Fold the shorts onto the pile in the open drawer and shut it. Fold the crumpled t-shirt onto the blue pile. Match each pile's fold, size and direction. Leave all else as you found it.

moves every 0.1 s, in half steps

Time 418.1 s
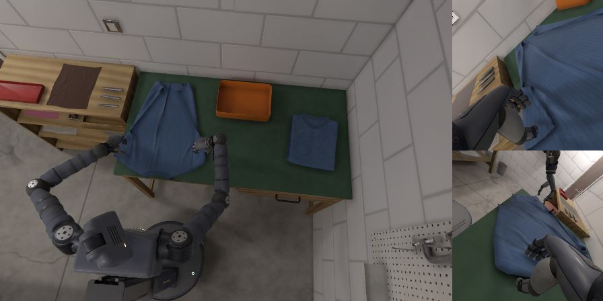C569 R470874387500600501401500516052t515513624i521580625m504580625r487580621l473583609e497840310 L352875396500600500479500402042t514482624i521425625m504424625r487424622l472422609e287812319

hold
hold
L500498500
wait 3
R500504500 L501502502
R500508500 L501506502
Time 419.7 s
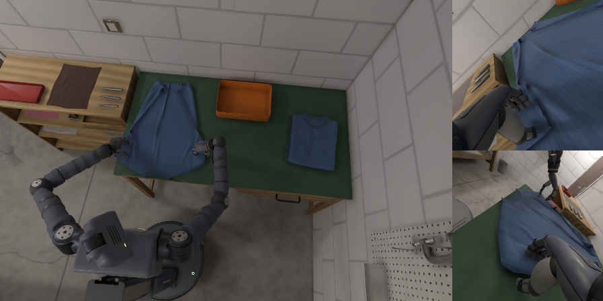C569 R469883386501600500401501516052t515513624i521580625m504580625r487580621l473583609e496842309 L353883397500600500479500402042t514482624i521425625m504424625r487424622l472422609e288815320

R497514499 L501512502
R497510499 L500508500
hold
L500500500
Rm499501500
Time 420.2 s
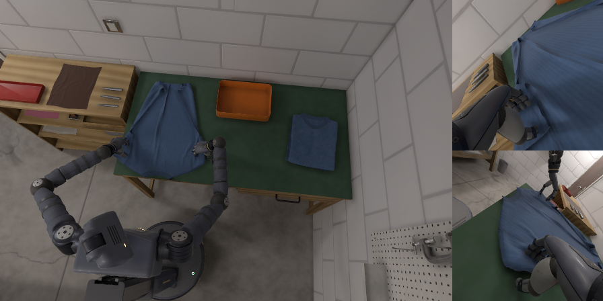C569 R469885386501600500401500516052t515513624i521580625m504580625r487580621l473583609e495843309 L353884397500600500479500402042t514482624i521425625m504424625r487424622l472422609e289815321

R502500499498500501500
hold
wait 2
R500502500 L500502500
L500504500
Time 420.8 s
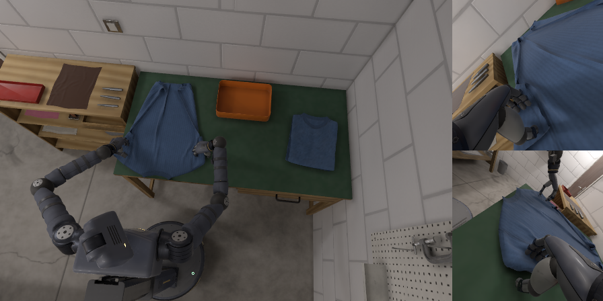C569 R469885386500600499401500516052t515513624i521580625m503580625r487580621l473583609e495843309 L353884397500600500479500402042t514482624i521425625m504424625r487424622l472422609e289816321

R500504500m501500500 L500506500
L500506500
R500504500 L500504500
L500504500
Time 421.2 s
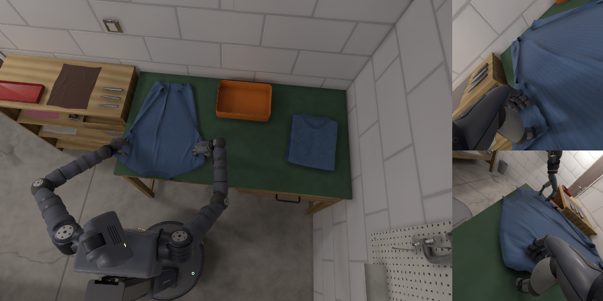C569 R469886386500600499401500516052t515513624i521580625m504580625r487580621l473583609e495843309 L353885397500600500479500402042t514482624i521425625m504424625r487424622l472422609e289816321

L500506500
R500504500m500501500 L500506500
Ri500500501 L500506500
L500506500t501500500
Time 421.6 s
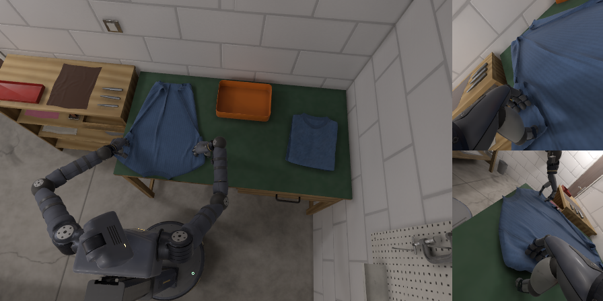C569 R469886386500600500401500516052t515513624i521580625m504580625r487580621l473583609e495843309 L353886397500600500479500402042t514482624i521425625m504424625r487424622l472422609e289817321

hold
Ri501499500
Rm500501501
Lt501500501
hold
Rt500505500i500494500m500496501r500495500l500495500 Lt501495500i500505500m500505500r500505500l500505500
L500506500t500494500
Rt500505500m500495500r500495500l500495500 Li500505500m500505500r500505500l500505500
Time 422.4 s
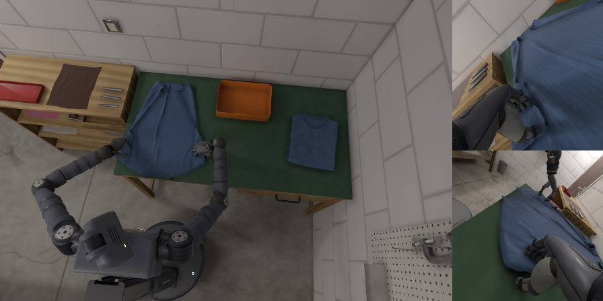C569 R469886386500600500401500516046t515516624i521576626m504578626r487577621l473579609e495843309 L353886397500600500479500402038t515481625i521427625m504427625r487428622l472426609e289817321

R502504499t500504500i500493500m500494500r500495500l500495500 Lt500494500i500505500m500505500r500505500l500505500
Rt500504500i500493500r500495500l500495500 Lt500494500i500505500m500505500r500505500l500505500
Rt500504500i500493500m500495500r500495500l500495500 Lt500494500i500506500m500505500r500505500l500505500
Rt500504500i500492499m500494500r500495500l500495500 Lt500493500i500506500m500505500r500505500l500505500
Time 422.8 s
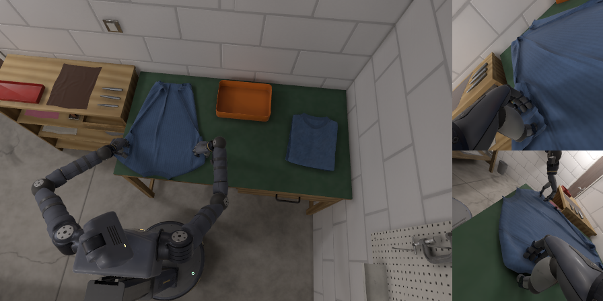C569 R469886386500600500401500516036t515521625i521570626m504574626r487571621l473573609e495843309 L353886397500600500479500402029t515477625i521432626m504432625r487434622l472432609e290817321

Rt500504500i500492499r500495500l500495500 Lt500492500i500506500m500505500r500505500l500505500
Rt500505500i500493500m500494500r500495500l500495500 Lt501492499i500507500m500506500r500505500l500505500
Rt500505500i500495500m500494500r500495500l500495500 Lt501491499i500507500m500506500r500505500l500505500
Rt499505500i499494500m500494500r500495500l500495500 Lt501491499i500508499m500506500r500506500l500505500
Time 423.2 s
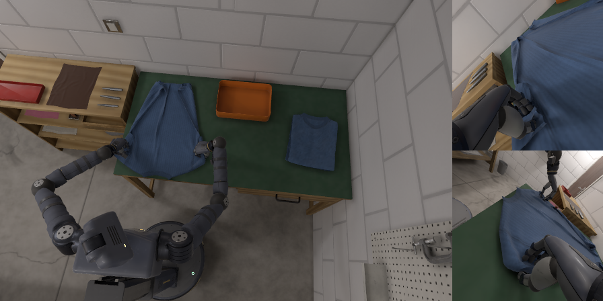C569 R469886386500600500401500516024t516526625i522563626m504568626r487565621l472567609e495843309 L353886397500600500479500402018t515471625i521438626m504438626r487439622l472438609e290817321

Rt499505500i499493500m500494500r500495500l500495500 Li500508499m500506499r500506500l500505500
Rt500505500i500493500m500494500r500495500l500495500 Lt500494499i500508499m500506499r500506500l500505500
Rt500505500i500492500m500494500r500495500l500495500 Lt500494500i500507500m500506500r500506500l500505500
Rt500505500i500491499m500494500r500495500l500495500 Lt500494499i500507499m500505500r500506500l500505500
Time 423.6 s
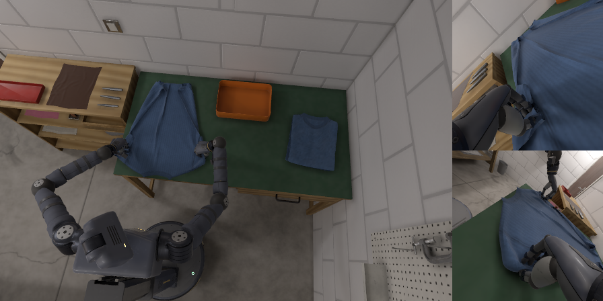C569 R469886386500600500401500516012t515532625i521556627m504562626r487559622l472561609e495843309 L353886397500600501479501402006t515465625i521444627m504444625r487446622l472444609e290817321

Rt500505500i500491498m500494500r500495500l500495500 Lt500494500i500508498m500505500r500506499l500505500
Rt500506500i500492498m500494500r500495500l500495500 Lt500492499i500507498m500506499r500505499l501506500
Rt500506499m500494499r500495500l500495500 Lt500497499m500506499
Rt500507499m500493499r500495500l500495500 Lt500494498i499503499m500502499
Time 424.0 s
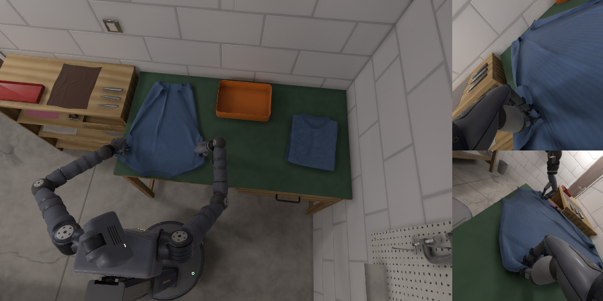C569 R469886386500600500401500516003t515535625i522550626m504556626r487553622l472555609e495843309 L353886397500600501479501402001t515464626i522448626m504448626r487452622l472450609e290817321

R503506501t500503499i499498499m500493499r500495500l500494500 Lt502478493i498511496m501506497
Rr500495500 L501506497t504462482i497519491m501510494
R502504499t501511497i499494498m500497498 Lt507451471i497526486m501514492
Rt503528489i498485494m501494496
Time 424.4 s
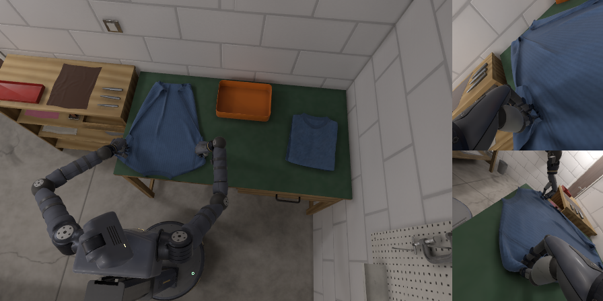C569 R469886386500600500401500516001t515535625i521551626m504552626r487548622l472549609e495843309 L353886397500600500479501402000t513461625i522448626m504448626r487452622l473451609e290817321

Rt506542478i497477489m501490494
R503502501t507546472i498473486m501488493 L499506498
Rt508546472
hold
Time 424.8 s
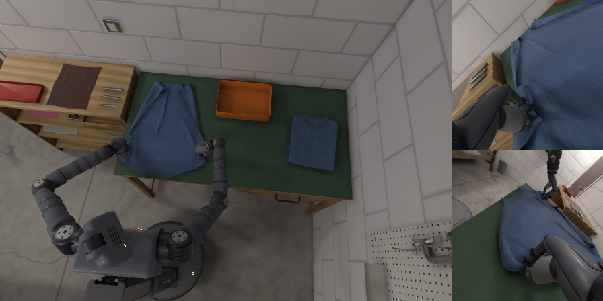C569 R469886386500600499401500516000t515537625i521551626m504552625r487547622l472549609e495843309 L353886397500600501479501402000t514461625i522448626m508448626r487453621l473451609e289817321

Ri497474486
R502504499
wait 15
R500502500
hold
hold
hold
hold
L501504497
R502500499 L501502497
R501496497 L501498497
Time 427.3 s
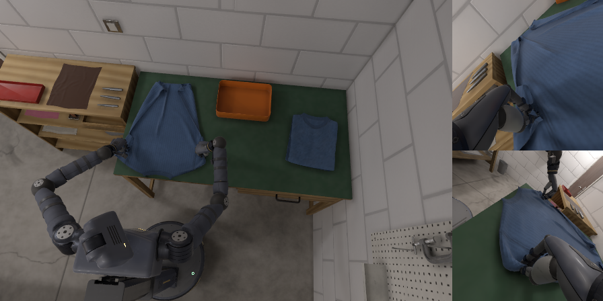C569 R469886386500600499401500516000t515538625i521551626m504552625r487547622l472549609e495843309 L353886397500600500479500402000t514461625i522448626m508448626r487453621l473451609e289817321

R501492497 L501492495
R501490497 L500486493
R501488497502500499500 L500484493
R500486496 L500484493
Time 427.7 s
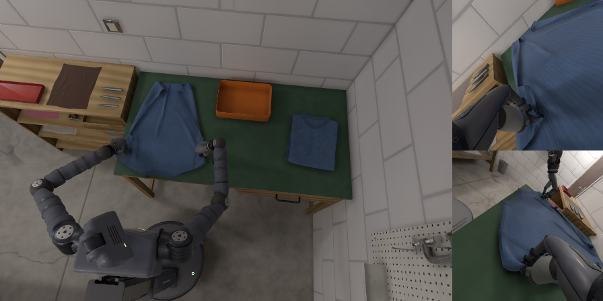C569 R469884385501600500401501516000t515538625i521551626m504552625r487547622l472549609e496843308 L353883396500600500479500402000t514461625i522448626m508448626r487453621l473451609e288816320

R500486496 L500484496498500501500
R501488497 L500484496
R501492497 L500486496
R501492497 L501490497
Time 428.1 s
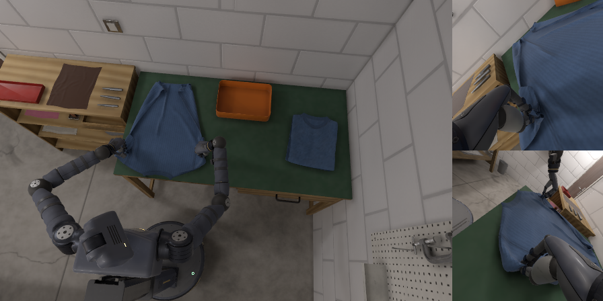C569 R469881385500600500401500516000t515538625i521551626m504552625r487547622l472549609e497843308 L353880395500600499479499402000t514461625i522448626m508448626r487453621l473451609e287814320

R501494497 L501492497
hold
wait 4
L502502499
hold
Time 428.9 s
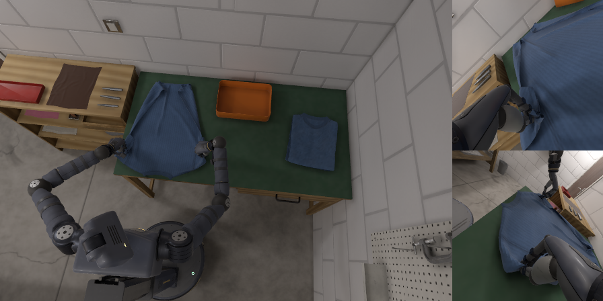C569 R469881385501600500401501516000t515538625i521551626m504552625r487547622l472549609e497843307 L353880395500600499479499402000t514461625i522448626m508448626r487453621l473451609e287814320

hold
hold
R500500496 L500500496
R499500491 L499500491
R501500486 L498500485
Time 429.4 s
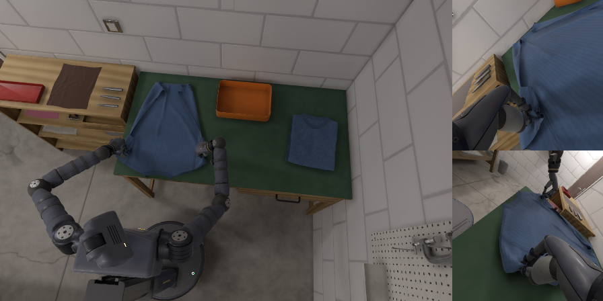C569 R469881384501600500401501516000t515538625i521551626m504552625r487547622l472549609e498843307 L353880394500600499479499402000t514461625i522448626m508448626r487453621l473451609e287814319

R499502479 L496502481
R497502476 L496502477m497514492
R497502476 L497502476
R499502475 L496504474
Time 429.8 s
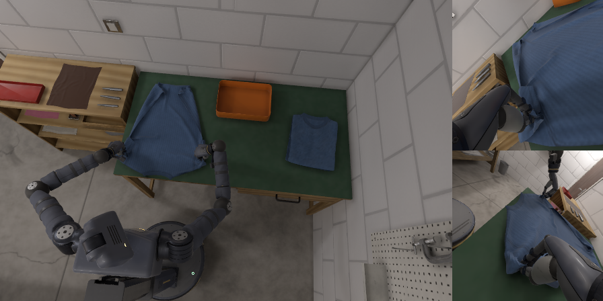C569 R469881379501600500401501516000t515538625i521551626m504552625r487547622l472549609e500846302 L352880389500600500479499402000t514461625i522448626m507448626r487453621l473451609e285814317

R498502473 L496504474
R498502473 L496502474
R498502473 L496502474
R498502473499500503500 L496502474
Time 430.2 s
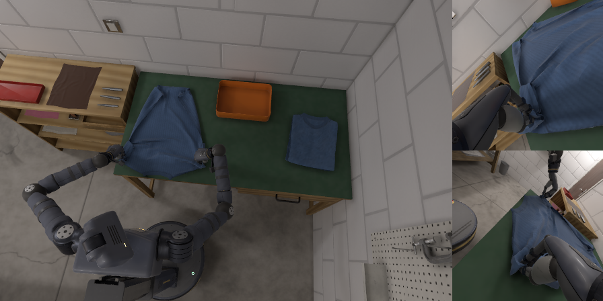C569 R468882374501600500401501516000t515538625i521551626m504552625r487547622l472549609e502848297 L352881384500600499479499402000t514461625i522448626m507448626r487453621l473451609e282814314

R499502475 L497504476
R500502477 L497504479
R499502479 L498502480502500499500
R498502485 L498500485
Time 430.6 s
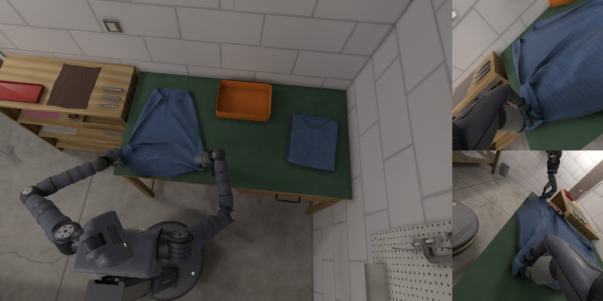C569 R468882369499600500401499516000t515538625i521551626m504552625r487547622l472549609e504850293 L351882379500600500479500402000t514461625i522448626m507448626r487453621l473451609e280815311

R498500489 L498502489
hold
R501500497 L499500498
hold
hold
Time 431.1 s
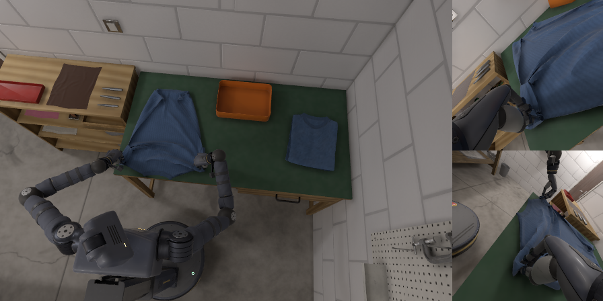C569 R468882367499600500401499516000t515538625i521551626m504552625r487547622l472549609e504850291 L351882378500600500479500402000t514461625i522448626m507448626r487453621l473451609e279815310

hold
R500500500
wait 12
R500494500
R499486498502500499500
R497478499
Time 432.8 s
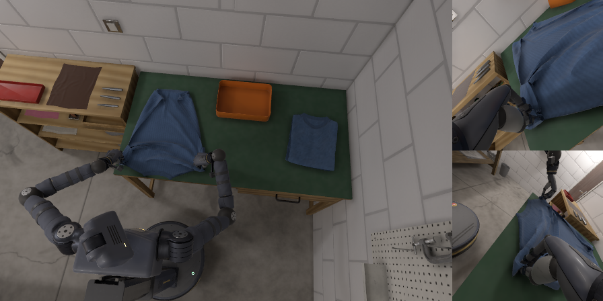C569 R468881367500600500401500516000t515538625i521551626m504552625r487547622l472549609e505850292 L351882378500600500479500402000t514461625i522448626m507448626r487453621l473451609e279815310

R495474499
R491466501
R488464503
R485464502
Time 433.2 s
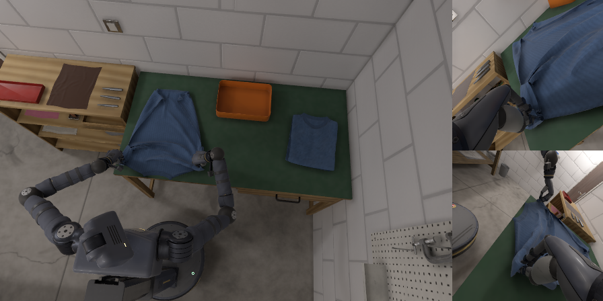C569 R466874367500600501401500516000t515538625i521551626m504552625r487547622l472549609e505849294 L351882378500600500479500402000t514461625i522448626m507448626r487453621l473451609e279815310

R482464501
R480464502499500498500
R480466502
R477468504
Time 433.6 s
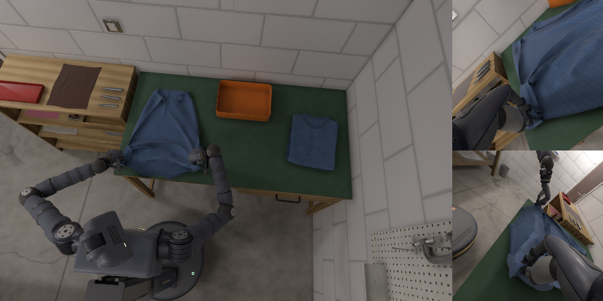C569 R462866368501600500401501516000t515538625i521551626m504552625r487547622l472549609e504847297 L351882378500600500479500402000t514461625i522448626m507448626r487453621l473451609e279815310

R474470504
R473472505
R470478504
R465492504501500497500
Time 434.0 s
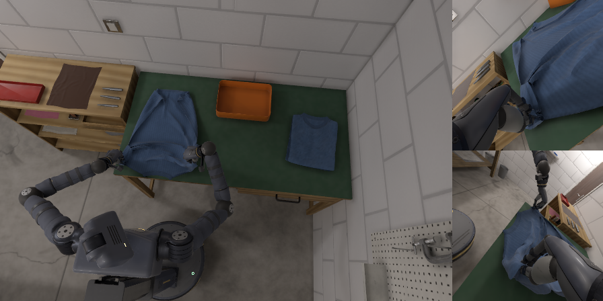C569 R456861369501600500401501516000t515538625i521551626m504552625r487547622l472549609e501845301 L351882378500600500479500402000t514461625i522448626m507448626r487453621l473451609e279815310

R464506503500500493500
R466518502499500491500
R471526501498500489500
R473530502499500491500
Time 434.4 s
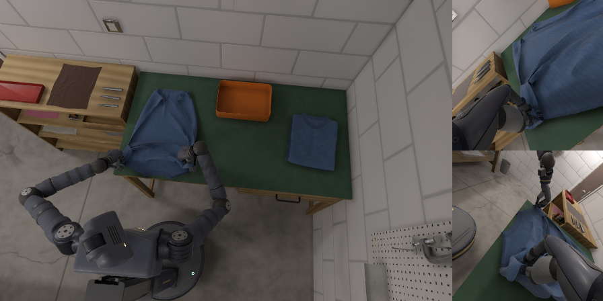C569 R448864370507600499402507516000t515538625i521551626m504552625r487547622l472549609e497846304 L351882378500600500479500402000t514461625i522448626m507448626r487453621l473451609e279815310

R475530501499500491500
R475532501498500492500
R473530502498500492500
R473530502499500491500
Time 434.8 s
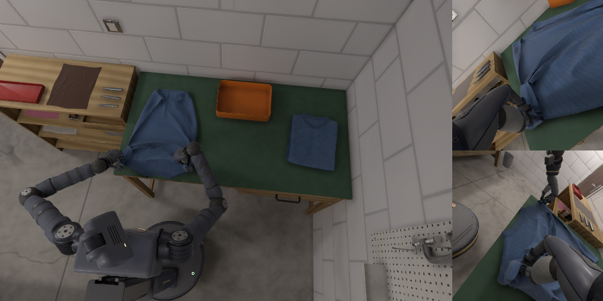C569 R443871370514599498402514516000t515538624i521551626m504552625r487547622l472549609e493848305 L351882378500600500479500402000t514461625i522448626m507448626r487453621l473451609e279815310

R473530502499500491500
R475530501499500491500
R475528501499500491500
R478526502500500493500
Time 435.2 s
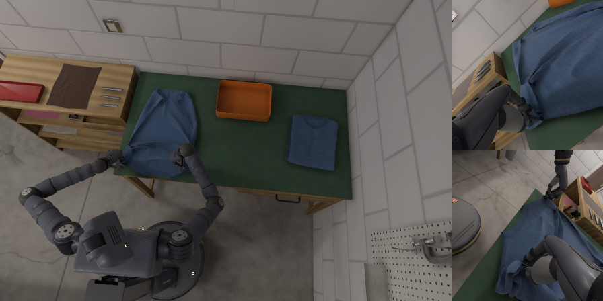C569 R438877370520598497403520515000t515538624i521551626m504552625r487547622l472549609e489849307 L351882378500600500479500402000t514461625i522448626m507448626r487453621l473451609e279815310

R480524502500500496500
R486518499500500496500
R490512499
R496506500
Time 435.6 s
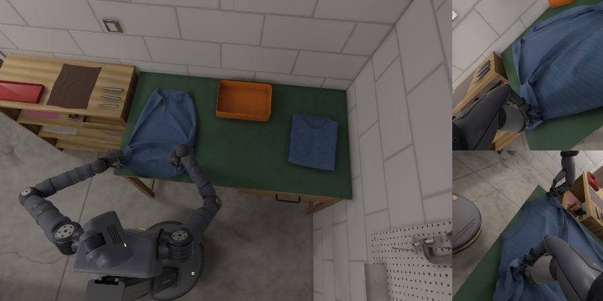C569 R434882371524597497404524515000t515539624i521552626m504552625r487547622l472549609e486850308 L351882378500600500479500402000t514461625i522448626m507448626r487453621l473451609e279815310

hold
hold
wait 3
R500500500499500498500
hold
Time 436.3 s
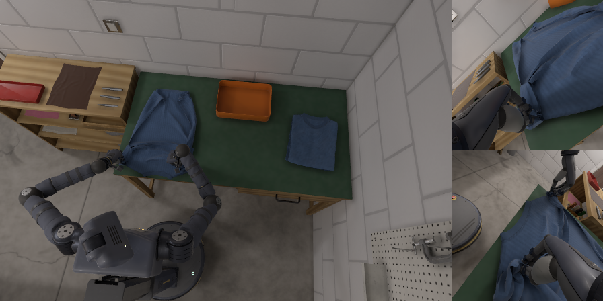C569 R434882371524597497404525515000t515539624i521552626m504551625r487547622l472549609e486850308 L351882378500600500479500402000t514461625i522448626m507448626r487453621l473451609e279815310

hold
hold
R496494500
R490486499
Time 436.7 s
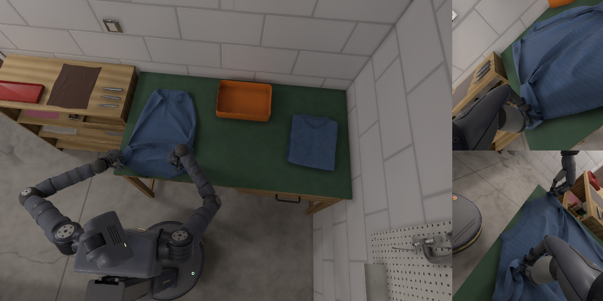C569 R434882371525597497404525515000t515539624i521552626m504551625r487547622l472549609e486850308 L351882378500600500479500402000t514461625i522448626m507448626r487453621l473451609e279815310

R484476500
R476470503
R465468504498500501500
R456474505
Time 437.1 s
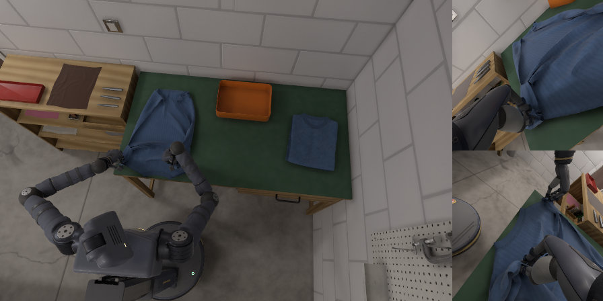C569 R427875372524597496404525515000t515539624i521552626m504551625r487547622l472549609e483848312 L351882378500600500479500402000t514461625i522448626m507448626r487453621l473451609e279815310

R450486507
R449498508
R449506508e470494516
R450512507e478490518
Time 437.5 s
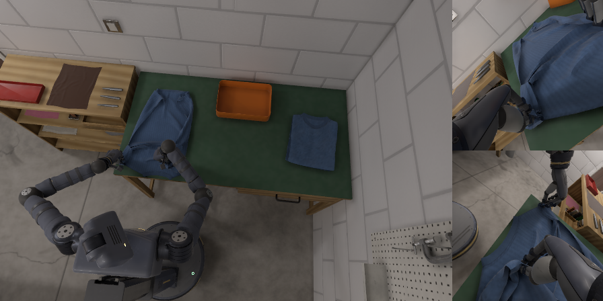C569 R417875373525597496404525515000t515539624i521552626m504551625r487547622l472549609e475846316 L351882378500600500479500402000t514461625i522448626m507448626r487453621l473451609e279815310

R459520506e481494511 Le500492504
R470524504
R479522501
R487516498
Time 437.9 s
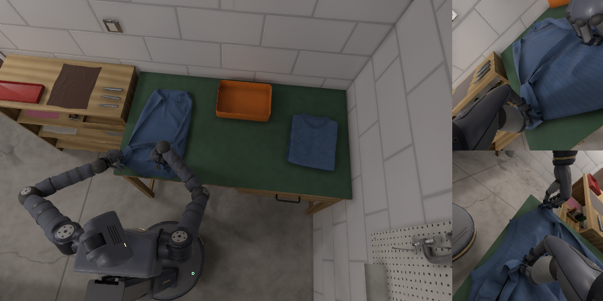C569 R410879374524597496404525515000t515539624i521552626m504551625r487547622l472549609e471846318 L351882378500600500479500402000t514461625i522448626m507448626r487453621l473451609e279814310

R494508501
hold
R500500500
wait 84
R499498498t506543475
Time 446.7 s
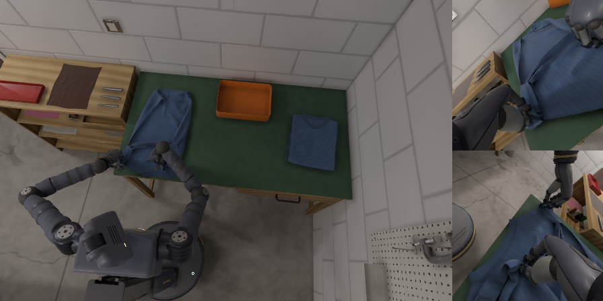C569 R409881374524597496404525515000t515539624i521552626m504551625r487547622l472549609e471846318 L351882378500600500479500402000t514461625i522448626m507448626r487453621l473451609e279814310

R499496498501500502500t504534482i498480490m500494496r500505501l499504501
R500496500t501508495i499501498m500508499r499517501l498515501
R502496499t500484500i500519499m500516500r498525500l499522501
R502494499t500478501i500520500m500521501r500518499l501523499
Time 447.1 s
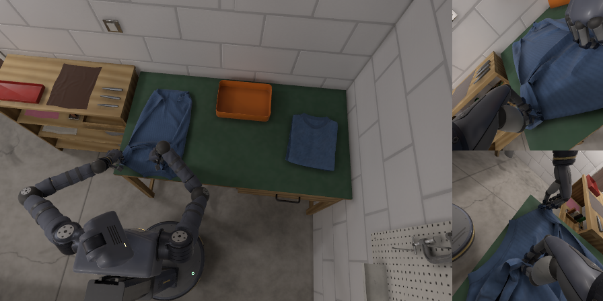C569 R409880374524597496404524515003t515540622i521556625m504558624r486561623l470562611e471846317 L351882378500600500479500402000t514461625i522448626m507448626r487453621l473451609e279814310

R500492500t500475501i500522499m500518501r502509499l502514499
R500492500t500488501i500510500m500509501r502506499l502508499
R500492500t500497500i500503500
R500488500t500502500i500499500r500504500
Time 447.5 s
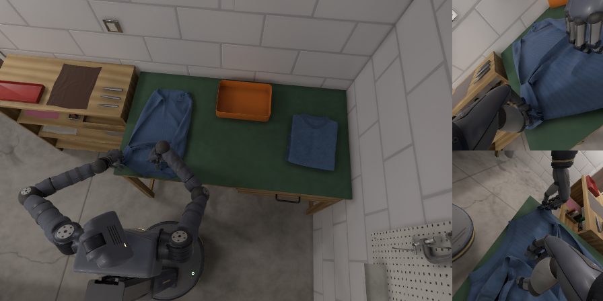C569 R409878374524597496404524515043t515517624i521576625m504575625r488573621l473577610e471846318 L351882378500600500479500402000t514461625i522448626m507448626r487453621l473451609e279814310

R500486500t500502500i500498500
R504486500500502500500
R509484499501506502500
R516476500501510502500e522490501
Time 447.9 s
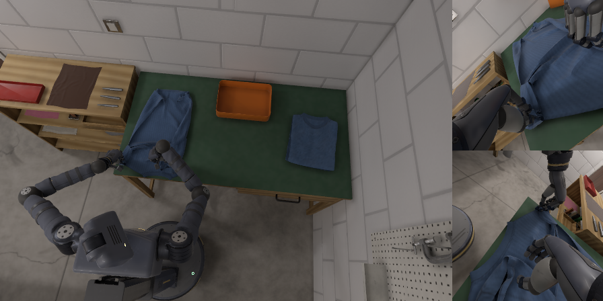C569 R410875374523597496404523517040t515519624i521574625m504575626r488575622l473577610e472845318 L351882378500600500479500402000t514461625i522448626m507448626r487453621l473451609e279814310

R521470499500514504500e529490501
R526470501501520506500
R533476501501526506500
R533482501501528506500
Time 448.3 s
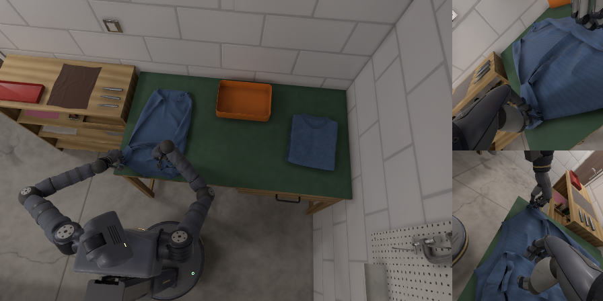C569 R416869374518598494407519532040t515519624i521574625m504575626r488575622l473577610e478844317 L351882378500600500479500402000t514461625i522448626m507448626r487453621l473451609e279814310

R533488501504528507500
R533492501504528507500
R532492502503528505500
R527494502503524505500
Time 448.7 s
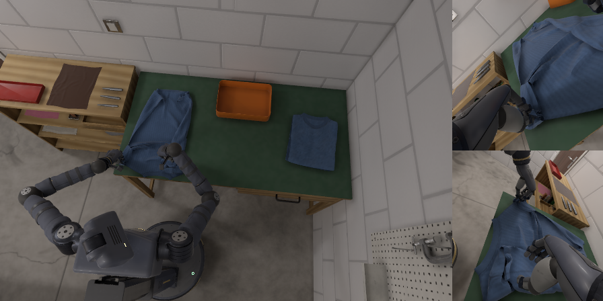C569 R423866375512599493415514552040t515519624i521574625m504575626r488575622l473577610e484847312 L351882378500600500479500402000t514461625i522448626m507448626r487453621l473451609e279814310

R524498502503520505500
R519498500502516503500
R513498502501512502500
R507500500
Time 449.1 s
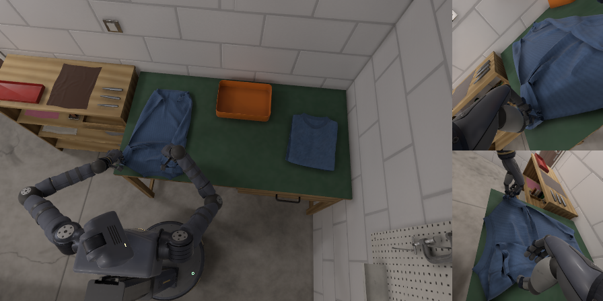C569 R427866375508599494422510562040t515519624i521574625m504575626r488575622l473577610e488848309 L351882378500600500479500402000t514461625i522448626m507448626r487453621l473451609e279814310

hold
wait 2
Rt500501500i500499500m500499500r500499500l500501500
R499500498500504500500t500504500i500498500r500498500l500498500
R498500497503510501500t501511498i500494499m500496499
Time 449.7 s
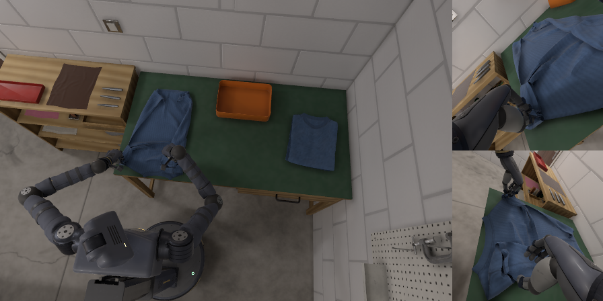C569 R427866375508599494423511563039t515519624i521574625m504574626r488574622l473578610e488849309 L351882378500600500479500402000t514461625i522448626m507448626r487453621l473451609e279814310

R497502495504516500500t500504500i500498500m500498500
R499504494506520499500t500498500i500501500
R499510494508524498500
R499514494509526499500i500501500
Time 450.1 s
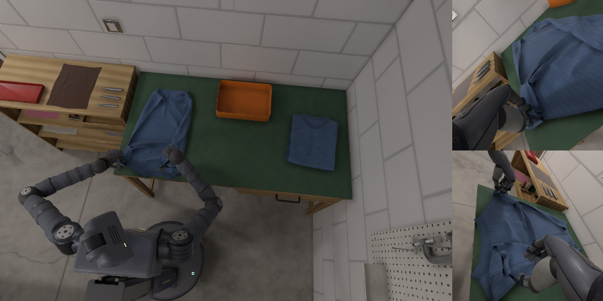C569 R427867374508600497434508575034t515523624i521572625m504572626r488573622l473575610e488851306 L351882378500600500479500402000t514461625i522448626m507448626r487453621l473451609e279814310

R496516493509528499500
R496518493509528499500
R497522495508528498500
R500526496508528498500
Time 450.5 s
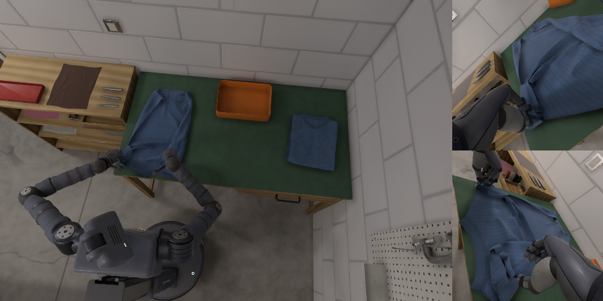C569 R426872373509600501452503587036t515521624i521572625m504572626r488573622l473575610e486856301 L351882378500600500479500402000t514461625i522448626m507448626r487453621l473451609e279814310

R498530497508526498500
R498534497505524497500
R499536498502518496500
R499534498502514496500
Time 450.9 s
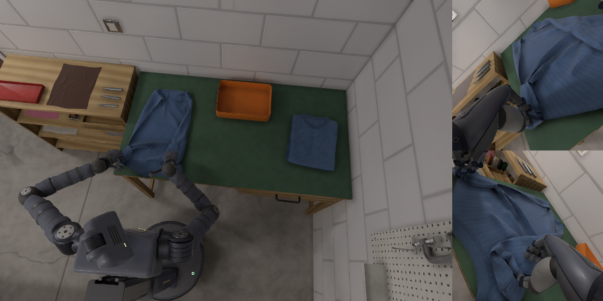C569 R426879372511599504468500595036t515521624i521572625m504572626r488573622l473575610e483860297 L351882378500600500479500402000t514461625i522448626m507448626r487453621l473451609e279814310

R499528498501510497500
R500518500501504497500
hold
R499504498
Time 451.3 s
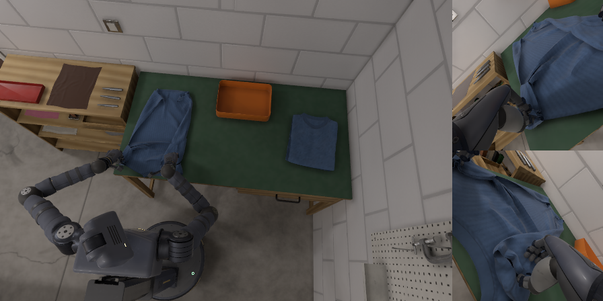C569 R426883372513599504472500596036t515521624i521572625m504572626r488573622l473575610e482862295 L351882378500600500479500402000t514461625i522448626m507448626r487453621l473451609e279814310

hold
hold
R500500500500502500500
Rm500500499
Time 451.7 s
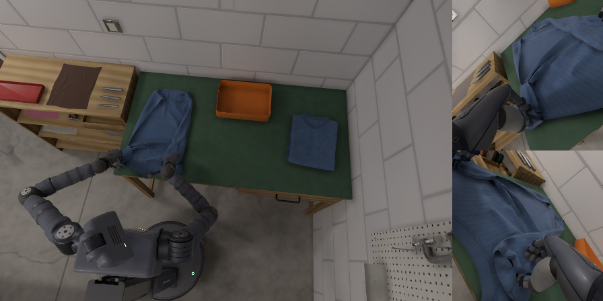C569 R426883372513599504473500596036t515521624i521572625m504572626r488573622l473575610e482862295 L351882378500600500479500402000t514461625i522448626m507448626r487453621l473451609e279814310

hold
hold
R501502497t500504500i500497500m500497500r500496500l500497500
R502502496i500496500r500495500l500496500
R501502495t500504500i500496500m500496500
